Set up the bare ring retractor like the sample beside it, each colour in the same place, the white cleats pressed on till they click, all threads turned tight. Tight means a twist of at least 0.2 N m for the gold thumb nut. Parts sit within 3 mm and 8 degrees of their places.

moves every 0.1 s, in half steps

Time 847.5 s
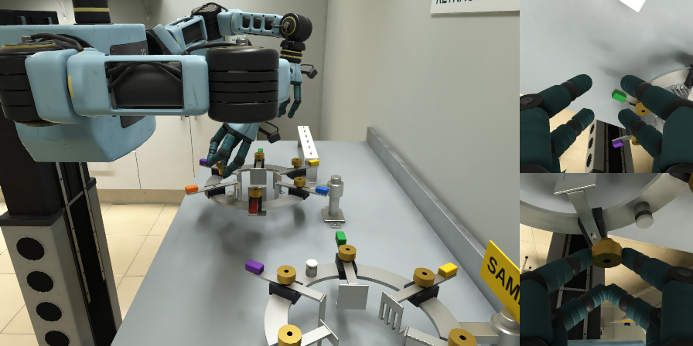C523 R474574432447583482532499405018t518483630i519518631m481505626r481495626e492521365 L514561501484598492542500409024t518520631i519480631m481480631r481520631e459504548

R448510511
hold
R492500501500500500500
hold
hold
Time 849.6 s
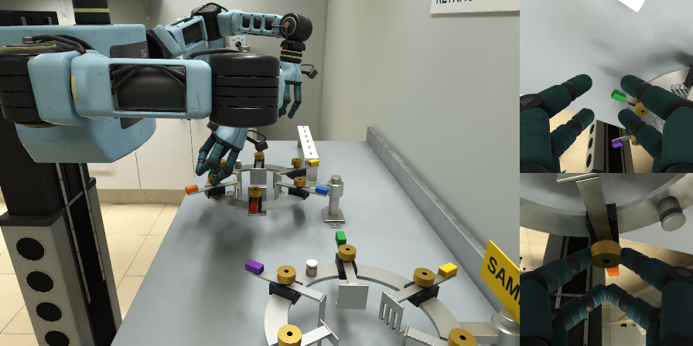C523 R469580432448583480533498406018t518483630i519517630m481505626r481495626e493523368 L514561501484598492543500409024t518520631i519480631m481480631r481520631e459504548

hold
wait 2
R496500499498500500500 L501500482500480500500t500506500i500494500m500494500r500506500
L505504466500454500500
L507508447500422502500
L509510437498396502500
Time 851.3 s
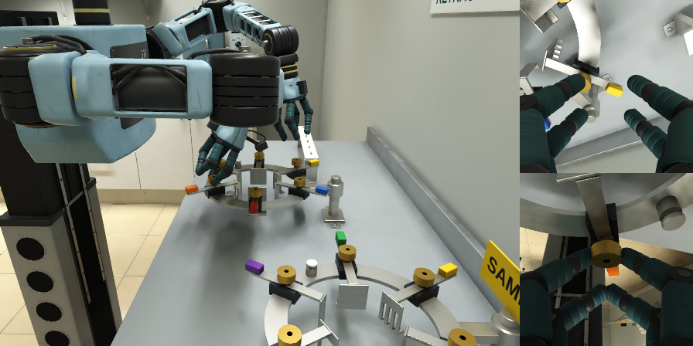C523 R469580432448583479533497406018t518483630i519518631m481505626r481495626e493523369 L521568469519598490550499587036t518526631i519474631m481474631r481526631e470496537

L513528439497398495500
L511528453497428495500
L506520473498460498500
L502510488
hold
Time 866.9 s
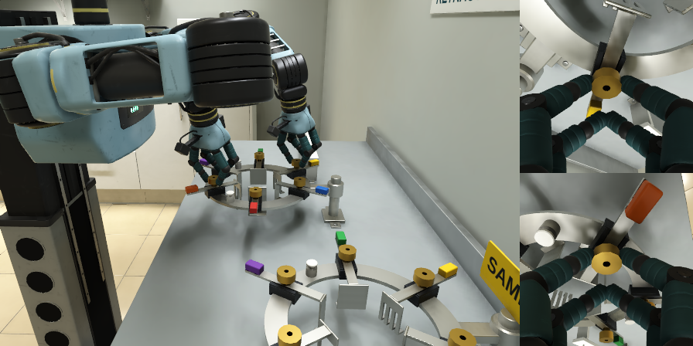C523 R475582436514597519420500559020t519482630i519519631m481506626r481494626e490513355 L524581462519597515437500578020t518519630i519482631m481494626r481506626e487509522

Rt500496500i500505500m500504500r500496500 L503500494500550500500t500504500i500495500m500495500r500504500
Rt500494500i500507500m500512503r500488503 Lt500507501i500493500m500488503r500512503
Rt500493501i500505500m500514504r500486504 Li500495500m500486504r500514504
Rt500496501i500502500m500513504r500487504 Lt500502500i500497500m500488503r500513503
R496498499500494498500t500500501m500509502r500491502 L496496499500492500500m500492502r500509502
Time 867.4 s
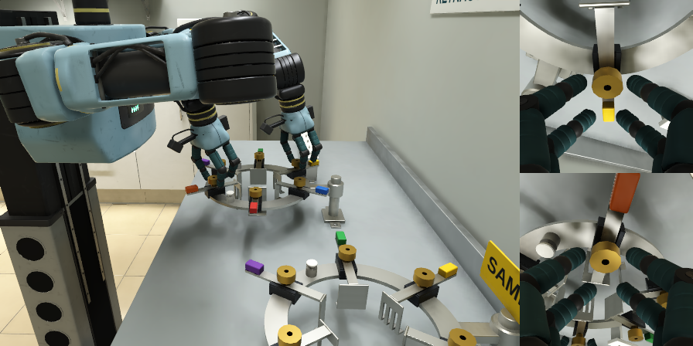C523 R476582436518597516433500574035t519474631i519525631m481519630r481481630e490513357 L525582461522597511455500589034t518526631i519475631m481480630r481519630e486509524

R494494503500460500500m500505501 L493494505500450500500t500499500m500495501
R491492505500420500500r500497501e492494473 L491494509500404500500r500503501
R487492504500390500500 L486494510500370500500m500498501
R485496504502378500500 L483496508500356500500e517500466
R484498502502376500500 L479498505500354500500r500501500
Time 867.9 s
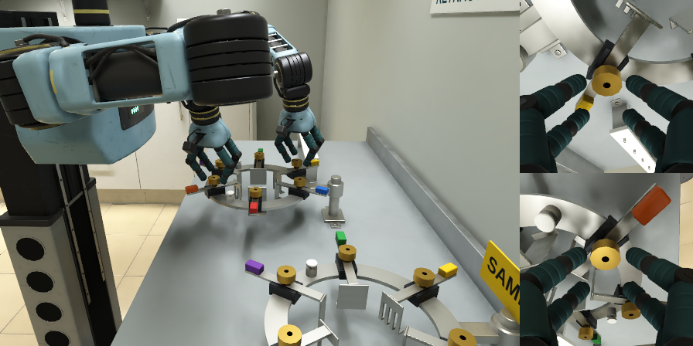C523 R474581437506597523403500526034t519475631i519525631m481524631r481475631e489513353 L523581463510597522409500541034t518525631i519475631m481475631r481524631e488509519

R482500499502376500500m500501500 L480500501500354500500
R482500498500376500500 L480500499500354500500
R484500496500376500500 L480498495500352500500
R485500492500376500500 L483498490500352500500e500504502
R485498490500376500500 L484500488500354500500
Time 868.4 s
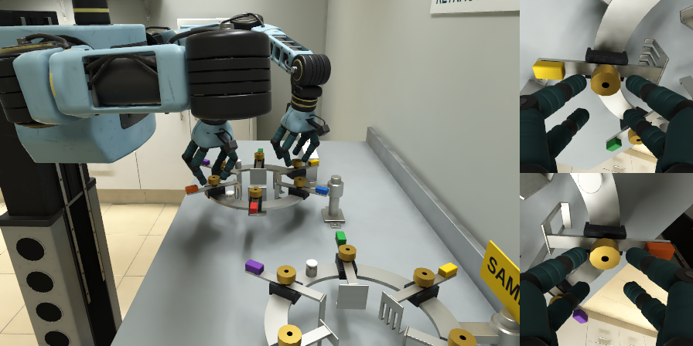C523 R470581437485597518422500437033t519475631i519525631m481525631r481475631e489516352 L518581462485597518423500436034t518525631i519475631m481475631r481525631e489511517

R488498488502374500500 L488498484500354500500
R490498486502374500500 L490498482500354500500
R494500485500376500500 L496498483500354500500e486500528
R496500483500376498500 L501500482500354500500e484496530
R500500484500376498500 L504498482500352500500e479492535
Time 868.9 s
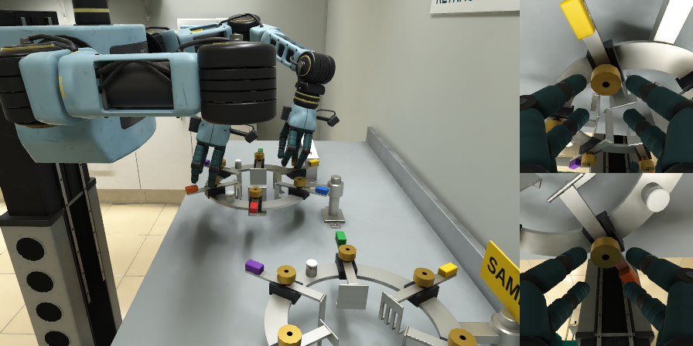C523 R468581433476597499505500400033t519475631i519525631m481525631r481475631e491519359 L517581458477597495523500403034t518525631i519475631m481475631r481525631e487510522

R502500484500376500500 L506498485500352502500e477490535
R506500487500376500500 L510498487498352500500e477486531
R508498487500376500500 L514498490498354500500e478482527
R510498489500376500500 L515498492498354500500e479478523
R512500489500376500500 L515498496498354500500e484476512
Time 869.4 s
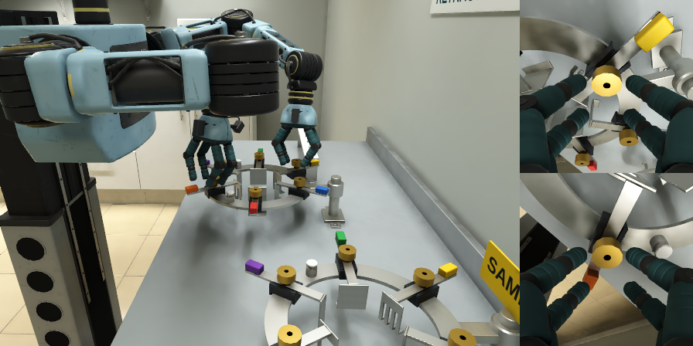C523 R470581430487597480584500445033t519475631i519525631m481525631r481475631e492518367 L520581455495597477597499478034t518525631i519475631m481475631r481525631e482507529

R511500493500376500500 L514498500500354500500e487470504
R513500496500376498500 L514498502500354500500e495464489
R514498500500376498500 L513498506498352502500e501462480
R514498502500376498500t499506500i500494500m500495500r500505500 L511500510498352500500t500495500i500506500m500505500r500495500
R512502504500378500500i500490500m500490500 L508502513500352500500i500510500r500490500
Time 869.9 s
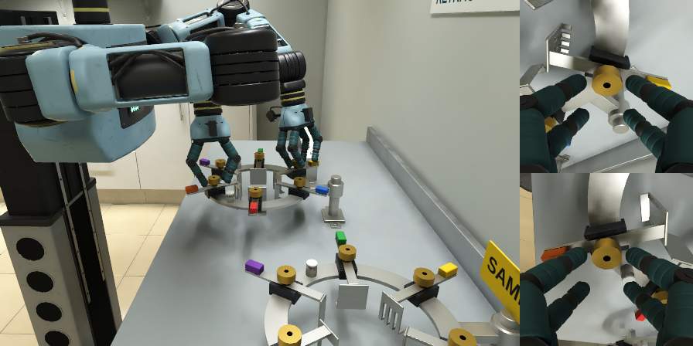C523 R474581430509597478593499536031t519476631i519524631m481524631r481476631e492516370 L524581457519597485563500577032t518524631i519475631m481476631r481524631e480499528

R509506505500384500500t500506500i500495501r500505500 L504504515500360500500t500495500i500505500m500505500r500494500
R505504505500418500500t500505500i500495500m500496500r500505500 L503502508500402500500t500495500i500505500m500505500r500496500
R502502502t500501499i500498499 L499502504500450500500t501500500i500499500m500505500r500497500
Rt500514494i500477490m500482492r500520492 L498500502t500493497i500512496m500511496r500490496
Rt500526486i500460476m500464478r500536478 L498500500500496500500t500479491i500531484m500529485r500470485
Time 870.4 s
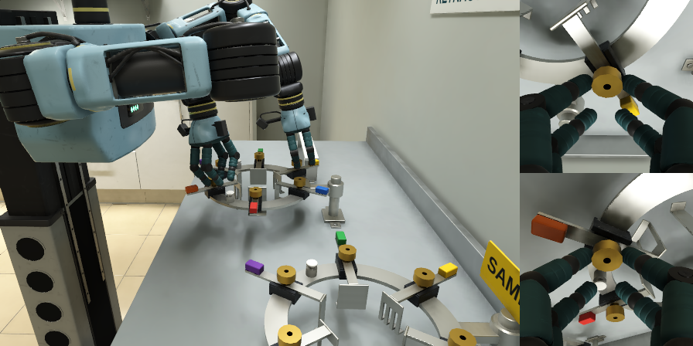C523 R476581431519597486561500579022t519482631i519520631m481514630r481486630e492515369 L525581459524597499503500600022t519520631i519481631m481485631r481515630e482496522

Rt500534479i500451463m500458466r500542466 Lt500468481i500545467m500541469r500459469
R498498500500500500500t500533481i500453465m500468474r500532474 Lt500467479i500547462m500536469r500464469
Rm500469475r500531475 Lt500466479i500548462m500534471r500467471
R496498499500506500500 L496498497500508500500t500467480m500533472r500467472
R493498495500542500500t500532482i500454466m500470476 L495498491500550500500e494504513
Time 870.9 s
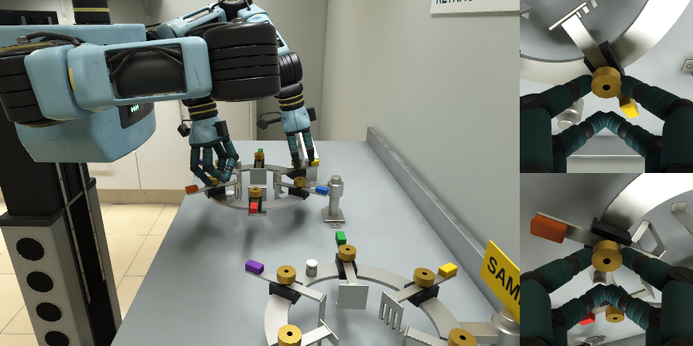C523 R476582431519597485562500579018t519483630i519518631m481504626r481495626e492515369 L525582459524597499504500600018t518517629i519483630m481495626r481504626e482497523

R489498492500582500500 L494498487500596500500e490514525
R485498492500610500500t500531482r500530476 L490498484500630500500e487522535
R483498494500620500500 L486498484500644498500
R482498496500622500500t500530483i500455467m500471477r500530477 L484498486500646498500
R482498498500624500500 L481498489500648498500
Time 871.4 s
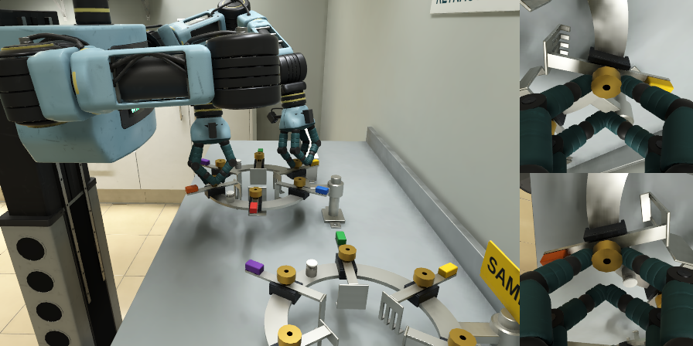C523 R473582429504597476599500515018t518484630i519518631m481504626r481495626e493518370 L524582456514597481580500560018t519517629i519483630m481495626r481504626e480501529

R482498499500624500500e498506484 L479498493500648500500
R484498502500624500500e499506478 L478498497500648500500e515532492
R483498506500624500500 L478498501500648500500
R485498508500624500500 L479498505500648498500
R486498510502624500500 L481498509500648498500
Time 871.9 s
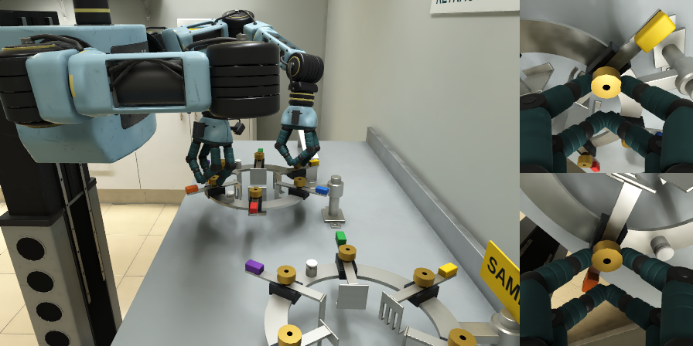C523 R470582431483597483571500429018t518483630i519518631m481504626r481495626e492519366 L519582456488597479589501454018t519517629i519483630m481495626r481504626e483509528

R488498511502624500500 L484498512500648498500
R492498513500624500500 L488498514500648500500e523510463
R494498513500624500500 L492498517500646500500e521504463
R498498514500624500500 L496498518500646500500e519500462
R500498512502624500500 L500498516500646500500e517502466
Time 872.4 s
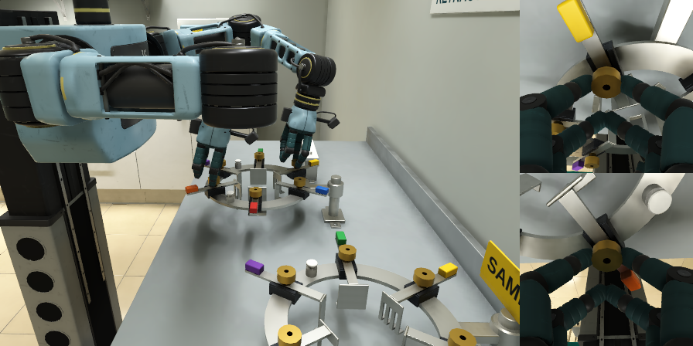C523 R469582434477597503484500401018t518483630i519518631m481504626r481495626e491520357 L517582459476597501498500400018t519517629i519483630m481495626r481504626e488511521

R502498512502624500500 L504498515500648500500e512496471
R505498511502624500500 L506498513500648500500
R507498509500624500500 L511498512500648500500
R509498507500624500500 L513498508500646500500
R510498503500624500500 L514498504500646500500
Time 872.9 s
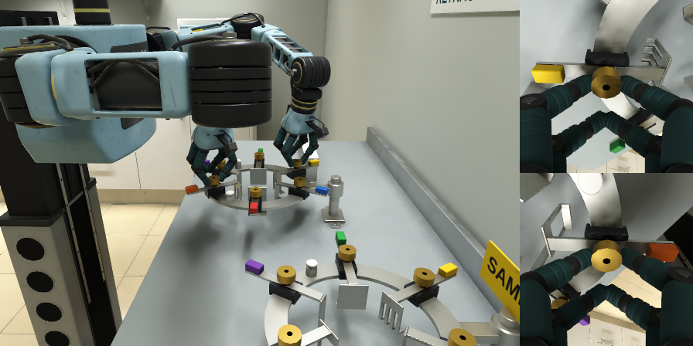C523 R471582437489597521411500455018t518483630i519518631m481504626r481495626e489518351 L519582463490597522409500458018t519517629i519483630m481495626r481504626e490510517

R510498501500624498500e498480502 L516498500500648500500e494490511
R510498499500624498500e503480510 L515498496500648500500e492492515
R510498497500624498500t500524489i500463478m500477484r500524484e505484519 L513498492500648500500t500474487i500540474m500527480r500473480e489492521
R509498493500624500500t500509497i500486495m500491496r500509496e507492525 L512498488500646500500t500491497i500515494m500510495r500490495e483494532
R509498491500616498500t500499500i500501500m500501500r500499500e508496529 L510498485500638500500t500501500i500499500m500499500r500501500
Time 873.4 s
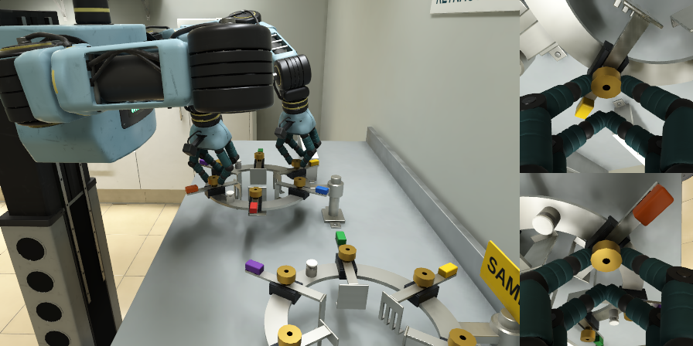C523 R475582437511597521411500545019t518482630i519518631m481505626r481494627e490515354 L524582463516597519422500563019t519517630i519483631m481494626r481504626e487508521

R505500495500582498500t500497500i500503500m500503500r500497500e507496525 L506498489500598500500t500503500i500497500m500497500r500503500
R501500496500542498500t500496500i500505500m500505500r500496500 Lt500504500i500495500m500496500r500504500
Rt500494500i500507500m500513503r500488502 Lt500507500i500494500m500488502r500513502
Rt500493500i500505500m500514504r500487503 Lt500507500m500487503r500515503
Rt500497500m500513503r500488503 L498500500t500502501m500488504r500513504
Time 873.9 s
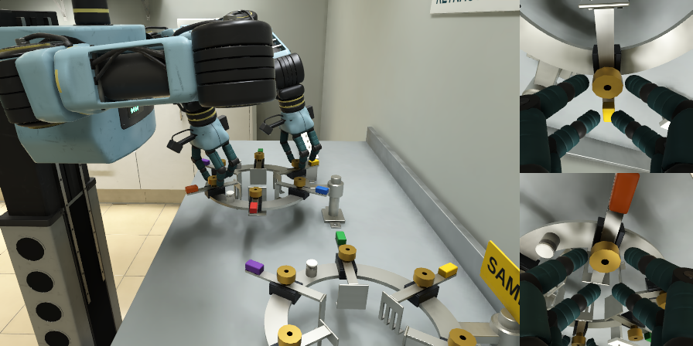C523 R476582436518597516433500574033t518475631i519524631m481515629r481484629e491514357 L525582461522597510456500590033t519525630i519476631m481484628r481515628e486508524

Rm500509502r500492502 Lm500492502r500509503
R498498500t500502500r500495501 Lm500495502
Rm500503501r500497501 Lr500503501
L498500500
Lm500499500
Rr500499500 Lr500501500
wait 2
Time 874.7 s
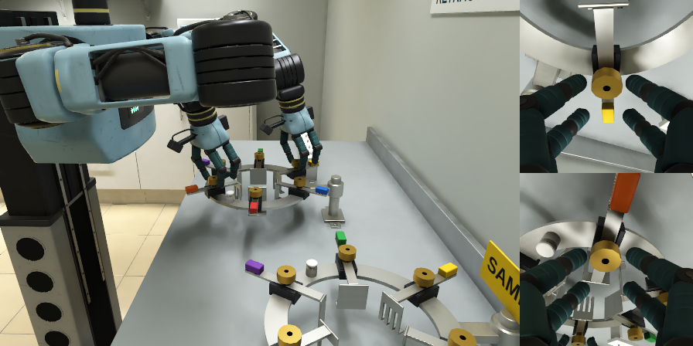C523 R476582436518597516432500574034t518475631i519525631m481524631r481475631e491514357 L525582461522597511455500590034t519525631i519475631m481475631r481525631e486509524

R494496501500460500500 L493496505500452500500
R489494505500418500500 L488492511500402500500
R487494506500386500500 L484492510500366500500
R483496504500378500500 L483496506500356500500
R484498502500376500500 L481498503500354500500e517504468
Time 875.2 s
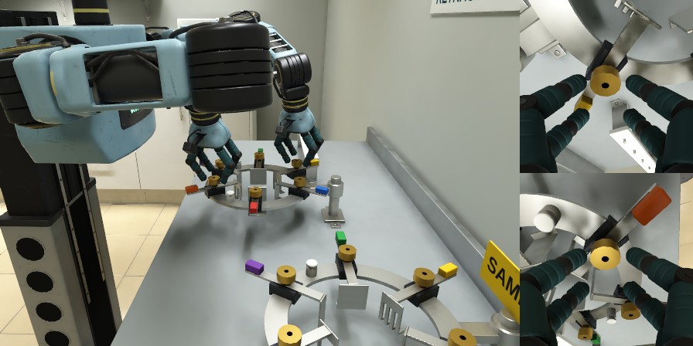C523 R474581437506597523403500525034t518475631i519525631m481524631r481475631e489515352 L523581463510597521409500542034t519525631i519475631m481475631r481525631e488509520

R482500499500376500500 L481500503500354500500e511504477
R482500498502376500500 L480498499500354500500e508504483
R483500494502376500500 L480498495500354500500e505510493
R485498492500376500500 L483498490500354500500e502510500
R487498490500376500500 L486500488500354500500e496508512
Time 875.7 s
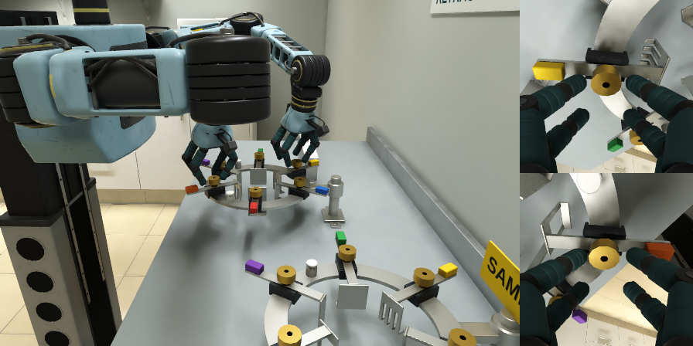C523 R470581437485597519422500437034t518475631i519525631m481524631r481475631e489517352 L519581463485597519422500437034t519525631i519475631m481475631r481525631e489510517

R489500488500376500500 L488500486500352500500e494506517
R492500487500376500500 L490498484500352500500e488502525
R494500485500374500500 L495498481500354500500e486500528
R496498483500374500500 L499498482500354500500e484496530
R498498484500376500500 L504498482500354500500
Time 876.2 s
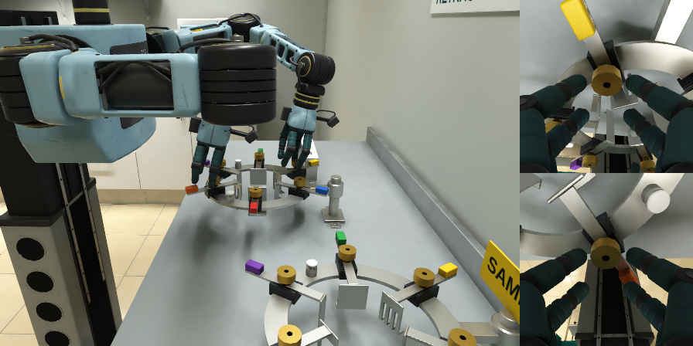C523 R468581433476597498505500400034t518475631i519525631m481524631r481475631e491519359 L517581458477597495522500402034t519525631i519475631m481475631r481525631e487510522

R502500484500376500500 L506498485500354500500
R506500487500376500500 L510498485498354500500
R508500487500376500500 L512500489498352500500
R510500489500376500500 L515498492498352500500e479476521
R512500489500376500500 L517498496500352500500e482468514
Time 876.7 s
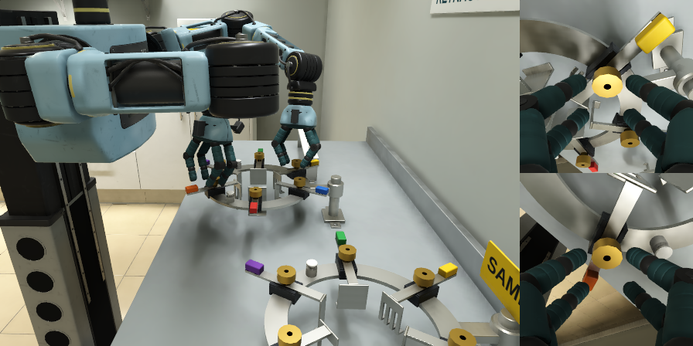C523 R470581430487597480584500446034t518475631i519525631m481524631r481475631e492519367 L520581456495597477597500477034t519525631i519475631m481475631r481525631e482508530

R511498493500376500500 L516498498500354500500e488462502
R513498496500378500500 L514498502498354500500
R514498500500378500500 L513498506498354500500
R514500502500376500500t500505500i500494500m500496500r500506500 L511498510498354500500t500495500i500505500m500505500r500495500
R511502506500376500500t500510500i500490500r500510500 L508502513500352500500i500510500e511466463
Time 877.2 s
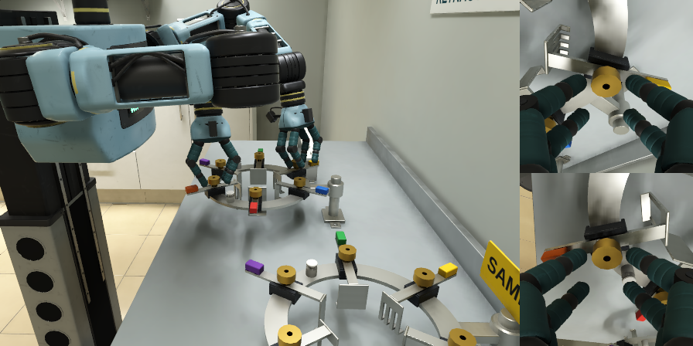C523 R474581430509597477594500535032t518476631i519524631m481524631r481476631e492517370 L524581457519597485564500577032t519524631i519475631m481476631r481524631e480500528

R509504505500382500500t500504500i500495500m500495500r500505500 L506504515500360500500t500495500m500505500r500495500e514470458
R506504503500418500500t500504500i500495500m500496500r500505500 L501502510500402500500t500495500i500505500m500505500r500495500
Rt500498500i500501500m500496500r500503500 L499500504500448500500t500495500i500498500m500505500r500495500
Rm500496500 Lt500494498i500510496m500509497r500491497
R498500502500498500500t500507498i500487496m500490497r500510497 L498500500t500481491i500531485m500527486r500472486
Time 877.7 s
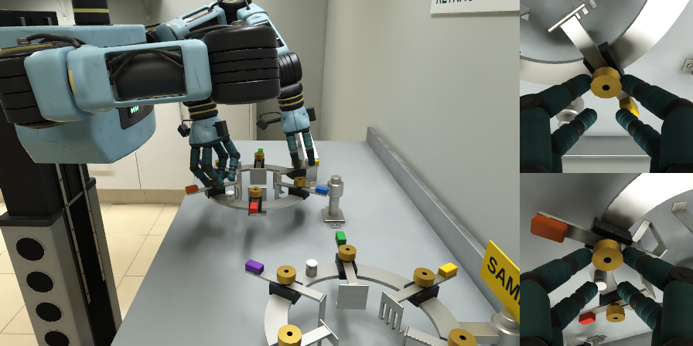C523 R476582431519597485561500579025t518480631i519521632m481518631r481484631e492515369 L525582459524597499504500600022t519518631i519480631m481484631r481516631e482496522

Rt500522490i500467483m500472485r500529484 Lt500470482i500546468m500540471r500460471
R496500497500506500500t500533481i500454467m500459469r500541468 L496498497500510500500t500469481i500547465m500535472r500465472
R493498495500542500500t500534479i500453463m500464470r500535469 L495498491500550500500t500469482i500547465m500531476r500469476
R489498492500582500500m500467473r500532472 L494498487500596500500
R485498492500610500500i500452462m500467472r500532472 L490498484500630500500i500547464m500531475r500469475e489526535
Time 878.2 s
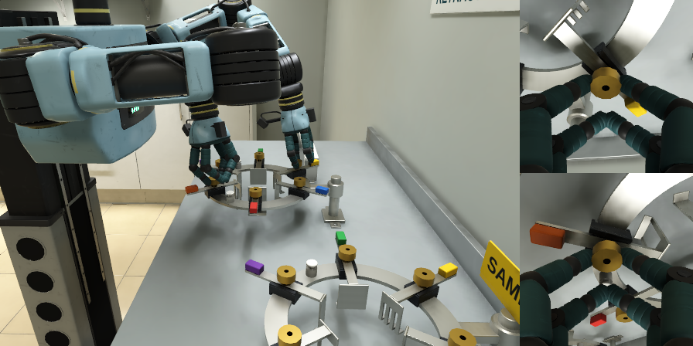C523 R475582430516597481576500565018t518484630i519518631m481506626r481496626e492516370 L525582458523597493529500596018t519516630i519482631m481495626r481505626e481498525

R483498492500620500500t501533480 L486498484500644500500i500547465r500469475e492530531
R482498496500624500500 L482498485500646498500i500546466m500530476r500470476e497534524
R482498498500624500500 L481498489500648498500t500470483i500545467m500529477r500471477e501538518
R482498501500624500500 L479498493500648500500e509536505
R481498503500624500500 L478498497500648500500e515534494
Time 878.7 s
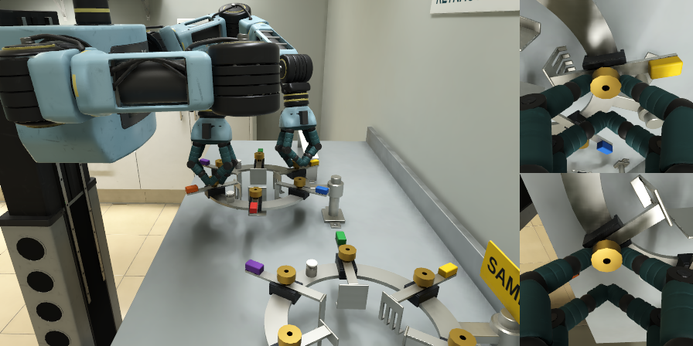C523 R472582429494597476598500478018t519484630i519518631m481506626r481496626e493520369 L522582455505597477598500518018t519516630i519482631m481495626r481505626e481505530

R483498506500624500500e498504471 L477500503500646500500e518530486
R485498508500624500500 L479500507500646500500t499471484i500545468m500529478r500471478e521524477
R488498511500624500500 L481498509500648500500
R490498513500624500500 L482498514500648500500
R492498513500624500500 L486500516500648500500
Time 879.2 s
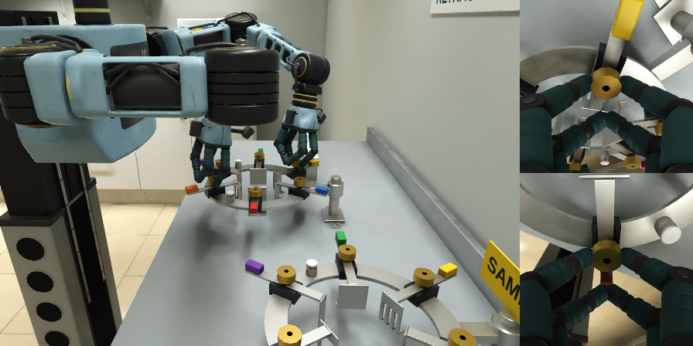C523 R469582432478597490539500408018t519483630i519517631m481506626r481496626e492521362 L518582457481597486560500420018t518517630i519483631m481495626r481505626e485510525

R494498513500624500500 L490500517500648500500
R498498514500624500500 L496500518500646500500e519500462
R500498512500624500500 L498498518500646500500
R502498512500624498500 L502498516500646498500
R505498511500624500500 L506500515502648500500
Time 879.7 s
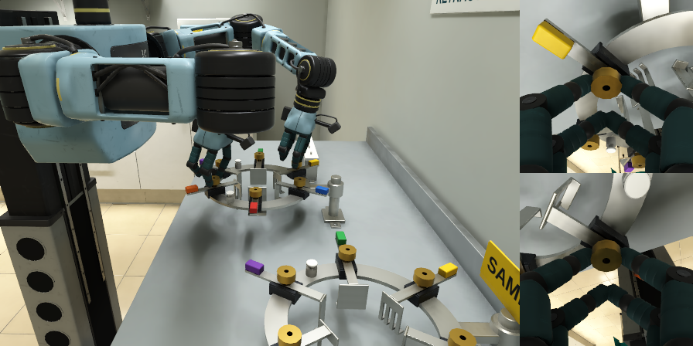C523 R469582436479597512449500414018t519483630i519517631m481506626r481496626e490520354 L517582461479597511455500411018t518517630i519483631m481495626r481505626e489511518

R507498509500624500500 L510500514502648500500
R509498505500624500500 L513498510502648500500e501492494
R512498504500624500500 L513498506500646500500e498490502
R512498502500624500500 L516500502500646500500e495490507
R510498497500624498500 L514500498500646500500e492494517
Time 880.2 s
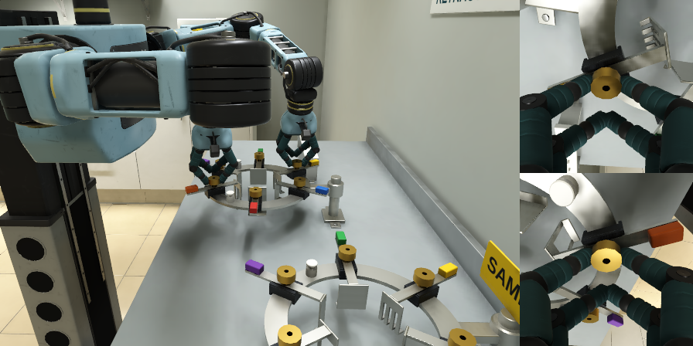C523 R473582438497597524400499490018t519483630i519517631m481506626r481496626e489518351 L521582464501597524400500502018t518517630i519483631m481495626r481505626e489509517

R511498495500624498500t500526487i501461475m500473481r500526481 L515500494500648500500t500477489i500536479m500523485r500477485e486494526
R511498493500624500500t500510497i500485494m500490495r500510495 L514498490500648500500t500492497i500514495m500508496r500492496
R509498491500616500500t500499500i500501500m500501500r500499500 L510498487502638500500t500501500i500499500m500499500r500501500
R505500493500582500500t500497500i500503500m500503500r500497500 L505500491502596500500t500503500i500497500m500497500r500503500
R501500496t500496500i500505500m500504500r500496500 L501500494502550500500t500504500i500495500m500496500r500504500
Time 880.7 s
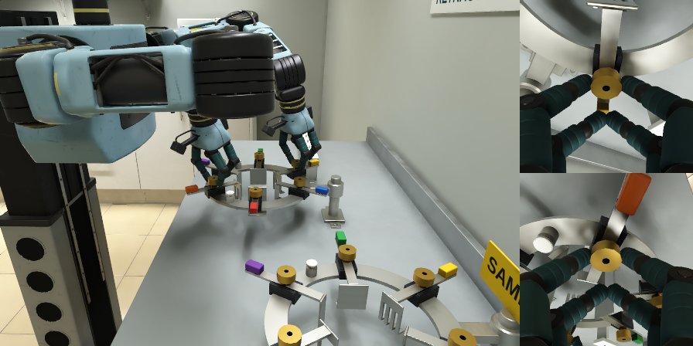C523 R476582436516597518428499570023t519480630i519519631m481508627r481494627e490517355 L525582462521597512450500587023t518519630i519480631m481493627r481507627e486509523

R498500498500514498500t500493500i500506500m500511502r500487502 Lt500507500i500494499m500488502r500512502
Rt500493500m500513503r500485503 L498498498500504500500t500505501i500494500m500486504r500514504
Rt500497500m500512503r500486503 L498498500i500497500m500487504r500513504
Rt500500501i500501500m500508503r500491503 Lm500491502r500509502
R498498500498494500500m500505502r500495502 L498498502500490500500m500495501r500505501
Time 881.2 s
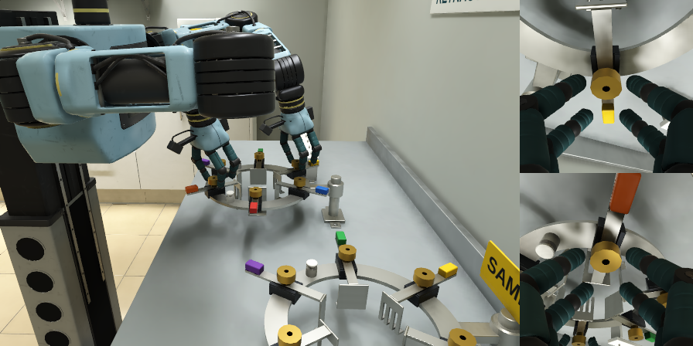C523 R476582436518597517433500574035t519474631i519525631m481522630r481478630e491517356 L525582461522597511457500590035t518525631i519474631m481478630r481522631e486509524

R494496503498458500500m500503501r500497501e498490486 L495496505500450500500
R489492505500418500500 L491494509500404500500
R485494506500390500500 L487494508500370500500m500499500r500501500
R483496504500380500500m500501500 L483496506500356500500
R484498502500378500500 L481496503500354500500e514504470
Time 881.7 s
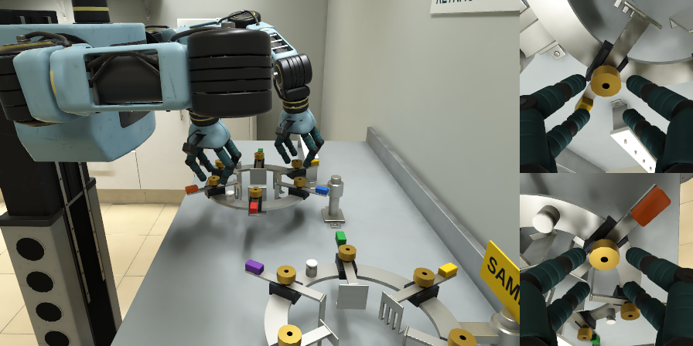C523 R474581437506597523403500526034t519475631i519525631m481524631r481475631e490516352 L523582463510597522409500542035t518525631i519474631m481476631r481525631e488509519

R484498500500376500500 L479498503500354500500e509502479
R482498498500376500500 L480498499500354500500
R484498496502376500500 L480498495502354500500
R485500492502376500500 L483498492502352500500
R485500490500376500500 L486500488500352500500
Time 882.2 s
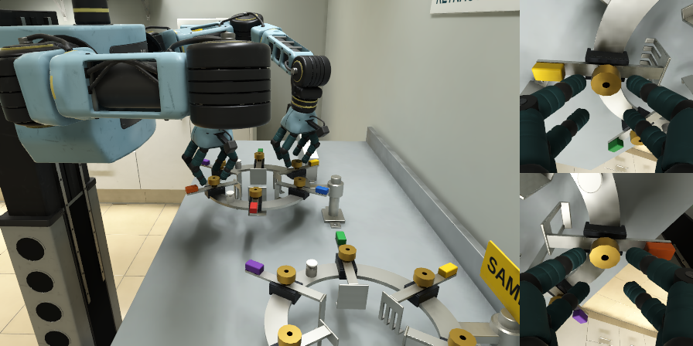C523 R470581437485597519422500437034t519475631i519525631m481525631r481475631e489519351 L519581463485597519422500438035t518525631i519474631m481475631r481525631e490510517

R488500488500374500500 L488500484500354500500e494504515
R492498487500376500500 L490498482500354500500
R494500485500376500500 L494498483500354500500
R496500483500376500500 L499498482500354500500
R500500484500376500500 L504500482500352500500e479492535
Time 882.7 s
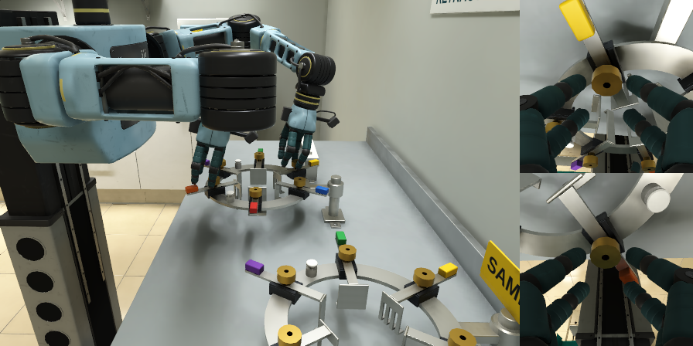C523 R468581433476597499505500400034t519475631i519525631m481525631r481475631e491521359 L517581458477597495521500402035t518525631i519474631m481475631r481525631e487511522

R502498484500376500500 L506500485500352500500
R506498487500376500500 L510498487500352500500
R508498487500376500500 L512498489500354500500
R510500489500376500500e504488529 L515498492498354500500
R512500489500376500500e500484526 L517498494498354500500
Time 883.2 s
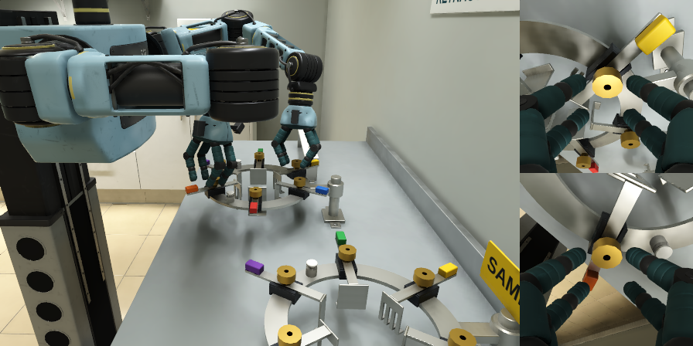C523 R470581430487597480584500445034t519475631i519525631m481525631r481475631e492520367 L520582456495597477597500476035t518525631i519474631m481475631r481525631e482508529

R513500494500376500500 L516498498498354500500e488466502
R513500496500376500500 L514498504500354500500e493464491
R514498500500376500500 L513496508500352500500e499456482
R512500502500376500500t500506500i500494500m500494500r500505500 L511500510500352500500t500494500i500506500m500505500r500495500e506462471
R512502504500378500500i500490500m500490500r500510500 L509502511498352500500t500496499i500505499m500505499r500495499e511466463
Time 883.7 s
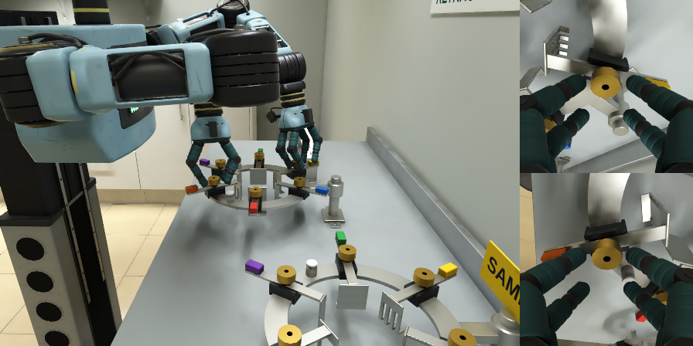C523 R474581430508597477593500536032t519476631i519524631m481524631r481476631e492517370 L524582457519597485564500577033t518524631i519475631m481476631r481524631e480500528

R509504505500384500500t500506500i500495500m500495500r500505500 L506504513498360500500t500485495i500523492m500522492r500477492e514472460
R505504505500418500500t500506500i500495500m500495500r500505500 L503502510500402500500t500495500i500504500m500504500r500496500
R502502502t500507498i500489497m500491497r500509497 L499500504500450500500t500503501i500497501m500501502r500499502
Rt500519490i500469484m500471485r500529485 Lt500496499i500508498m500502500r500498500
Rt500530482i500454467m500459470r500541470 L498500500500496500500t500481492i500529486m500524488r500475487
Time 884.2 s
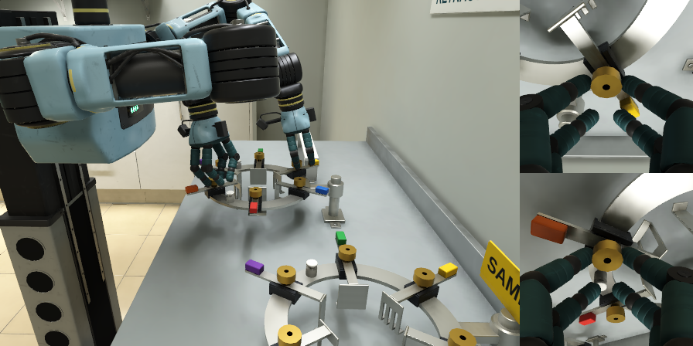C523 R476582431519597485561500579020t519483631i519519631m481509628r481491628e492515369 L525582459524597499504500600023t518519630i519480630m481485630r481515630e482496522

Rm500467475r500533475 L498500500t500470483i500544470m500540470r500460470
Rm500470478r500529478 Lt500469481i500546465m500536470r500464470
Rt500531482i500454466m500469476r500530476 Lt501468481i500547464m500534471r500466471
Rr500531476
hold
